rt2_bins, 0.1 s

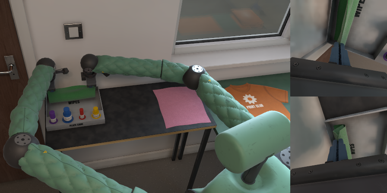R 976 177 113, 32 -8 -94, -91 24 -33, 2. L 1026 370 114, 32 -8 -94, -91 24 -33, 3. Base. Camera -204 567 1188, 62 -39 -68, -48 -88 7

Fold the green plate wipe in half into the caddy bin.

0 121 130 119 131 136 128 251 121 130 120 130 137 128 244 128 128 128
